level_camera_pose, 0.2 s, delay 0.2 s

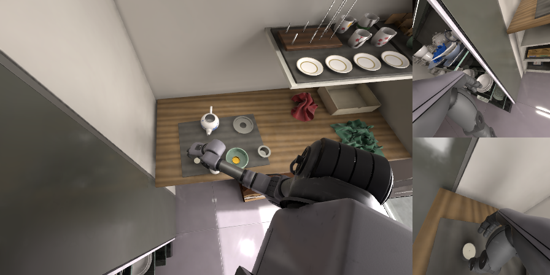R -57 905 326, 0 100 -1, -92 0 40, 53, tips 15 12 124, 24 80 126, 5 81 126, -11 40 66, -27 38 60. L -116 878 -320, 8 100 -4, 86 -9 -51, 96, tips 15 12 123, 26 -105 124, 5 -106 125, -16 -106 122, -40 -102 103. Base. Head -60 63. Camera 988, 0 89 45, 100 0 0
R486726332500600499408500540053t500500500i500500500m500500500r500500500l500500500 L471719170508600496586491449096t500500500i500500500m500500500r500500500l500500500 B500500500 E500500

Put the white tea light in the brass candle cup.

R486734331500600499409500540052t500501500i500499500m500499500r500501500 E501500
